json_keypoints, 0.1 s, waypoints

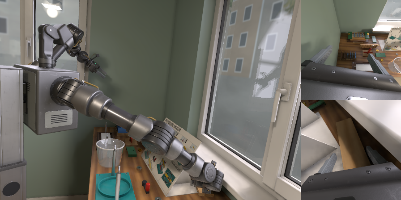R 576 -622 21, 61 49 -62, 61 -79 -2, 92. L 595 325 486, 69 -43 -58, -63 -76 -18, 110. Base. Camera -303 -1018 580, 73 67 -16, 68 -72 10
{"right": {"points": [502.8, -681.1, 95.9, 542.0, -578.0, 22.7, 610.3, -666.5, 20.0]}, "left": {"points": [512.9, 376.9, 556.6, 554.8, 276.1, 474.7, 636.2, 374.7, 498.2]}, "base": [0.0, 0.0, 0.000]}

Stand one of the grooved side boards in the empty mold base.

{"right": {"points": [504.0, -680.3, 94.3, 543.3, -577.3, 21.1, 611.5, -665.9, 18.4]}, "left": {"points": [513.6, 377.0, 556.9, 555.5, 276.2, 475.0, 636.9, 374.8, 498.4]}, "base": [0.0, 0.0, -0.001]}
